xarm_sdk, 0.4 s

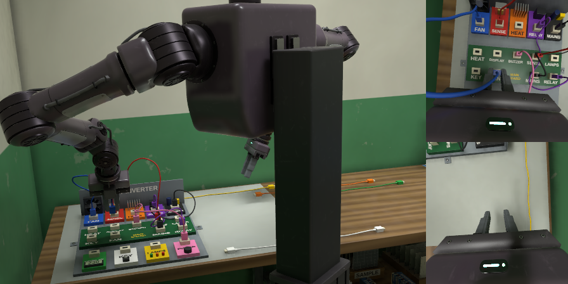R 390 -403 951, 24 35 -91, 82 -57 0, 30. L 497 96 958, 38 -27 -88, -58 -81 0, 17. Base. Camera -612 840 1442, 66 -71 -23, -74 -67 -5
right.set_servo_cartesian([389.5, -403.2, 951.3, -180.0, -25.0, 55.3])
right.set_gripper_position(230)
left.set_servo_cartesian([497.0, 95.6, 958.4, 180.0, -27.8, -35.6])
left.set_gripper_position(130)
base.move(0.0, 0.0, 0.0)

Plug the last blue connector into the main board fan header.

right.set_servo_cartesian([392.4, -474.7, 931.6, -179.9, -15.3, 55.3])
left.set_servo_cartesian([496.8, 95.7, 913.5, 180.0, -27.9, -35.6])
left.set_gripper_position(0)
